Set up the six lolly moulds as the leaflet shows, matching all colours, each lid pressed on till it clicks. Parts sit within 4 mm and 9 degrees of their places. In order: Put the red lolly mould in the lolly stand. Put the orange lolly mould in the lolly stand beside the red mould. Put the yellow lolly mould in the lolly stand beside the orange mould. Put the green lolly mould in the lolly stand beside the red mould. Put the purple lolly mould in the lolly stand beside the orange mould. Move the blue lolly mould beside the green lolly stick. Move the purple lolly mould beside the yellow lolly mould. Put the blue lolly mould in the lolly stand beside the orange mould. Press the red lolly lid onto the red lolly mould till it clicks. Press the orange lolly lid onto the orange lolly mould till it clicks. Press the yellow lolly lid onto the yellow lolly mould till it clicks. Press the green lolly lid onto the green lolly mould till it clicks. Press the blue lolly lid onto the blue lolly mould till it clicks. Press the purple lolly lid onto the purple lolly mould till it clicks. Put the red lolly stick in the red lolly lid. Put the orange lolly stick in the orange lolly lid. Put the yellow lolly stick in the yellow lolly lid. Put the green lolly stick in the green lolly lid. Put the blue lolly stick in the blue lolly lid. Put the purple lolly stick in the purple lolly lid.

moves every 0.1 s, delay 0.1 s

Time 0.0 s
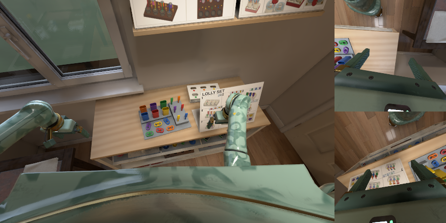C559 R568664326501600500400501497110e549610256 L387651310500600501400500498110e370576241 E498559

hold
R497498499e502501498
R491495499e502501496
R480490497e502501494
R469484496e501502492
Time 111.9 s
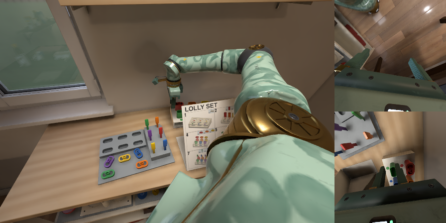C543 R503615385499600501486498599027e564540350 L378655183500600501441500419110e412568127 E446543

R473496451499496500500
R473498450499496500500e486495506
R473501451499496500500
R473503452499496500500
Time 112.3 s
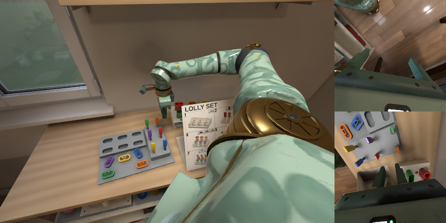C543 R492613364500600501481499598027e560539351 L378655183500600501441500419110e412568127 E446543

R474506451499496500500
R474509452499496501500
R474514453499496501500
R476521456499497500500
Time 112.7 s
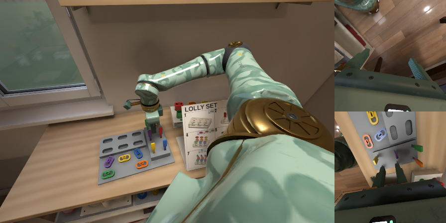C543 R480616344500600500475500597027e548540355 L378656183500600501441500419110e412568127 E446543

R478527459499497500500e457511503
R481535466
R486539475500498501500
R492535485
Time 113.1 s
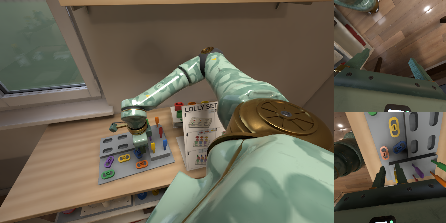C543 R470627327500600500472500596027e530545356 L378656183500600501441500419110e412568127 E446543

R497527493
R499518498
R500511499
R500505500
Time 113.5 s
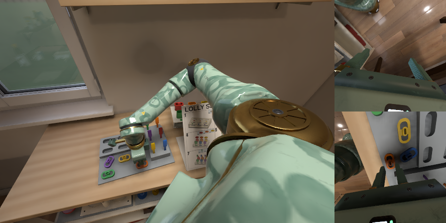C543 R468640323500600500471500596027e524552355 L378656183500600501441500419110e412568127 E446543

hold
hold
hold
R501504500
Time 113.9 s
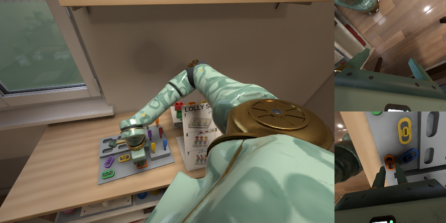C543 R468641323499600500470500596027e524553355 L378656183500600501441500419110e412568127 E446543

R501510499499500500500
R500514499
R500515500
R500511500
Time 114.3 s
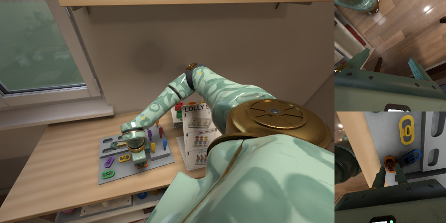C543 R468646323500600499470501596027e523555354 L378656183500600501441500419110e412568127 E446543

R500507500
R500503500
hold
hold
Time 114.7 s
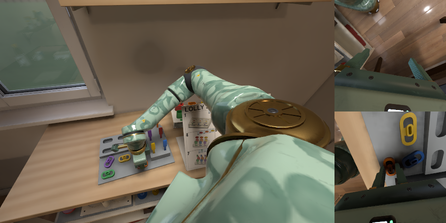C543 R468648323500600499470501596027e522557354 L378656183500600501441500419110e412568127 E446543

R500500500500500501472
hold
hold
hold
hold
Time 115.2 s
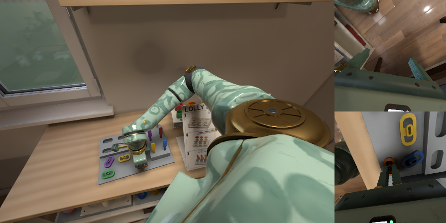C543 R468648323499600499471501596010e523557354 L378656183500600501441500419110e412568127 E446543

hold
R501494500
R501487500
R500474502
R499462505
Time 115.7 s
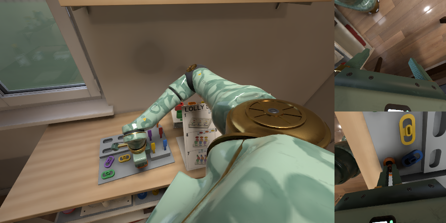C543 R468646323498600499470501596010e524556354 L378656183500600501441500419110e412568127 E446543

R499455511500500499500
R499452517500501499500
R501453525
R503458532500502499500e518475501
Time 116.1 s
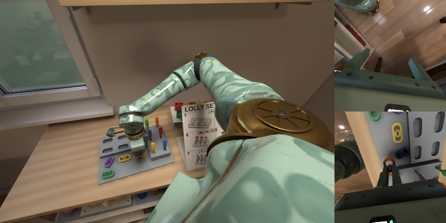C543 R467627327498600499471500596010e529546356 L378656183500600501441500419110e412568127 E446543

R506464539500503499500
R509470544
R513476546500503500500
R516482547500503500500
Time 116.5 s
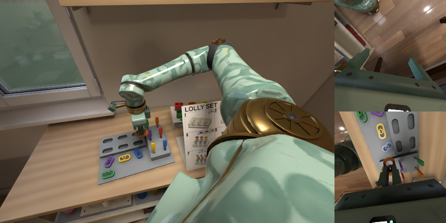C543 R470611343499600499474501596010e539537356 L378656183500600501441500419110e412568127 E446543

R520489548501503499500
R524493548501503499500
R527497547501504500500
R530501546501504500500
